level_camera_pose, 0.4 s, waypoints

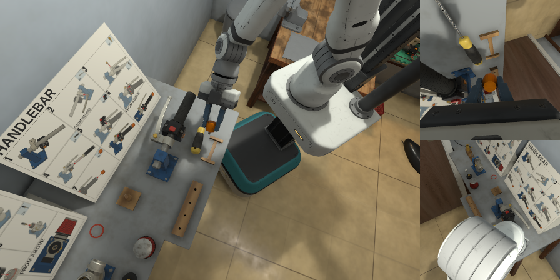R 86 619 305, -14 74 -66, 89 -19 -40, 30. Camera 745, 12 92 38, 99 -13 0
R521655326486574434589481460030

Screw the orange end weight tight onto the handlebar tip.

R520656357476546414589474462000
